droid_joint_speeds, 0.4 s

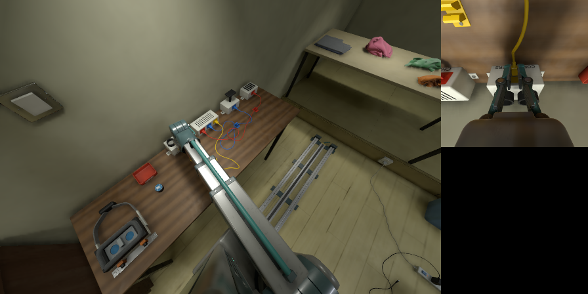R joints -80 89 86 86 2 -75 -11, 162 676 49, 0 24 -97, -100 0 0, 12. Torso joints 593. Base. Camera 4 218 768, 37 37 -85, 70 -71 0

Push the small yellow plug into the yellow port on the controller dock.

[-0.01, -0.01, 0.014, 0.014, 0.00, 0.00, 0.01, 1.00, 0.000, 0.000, 0.000, 0.000]
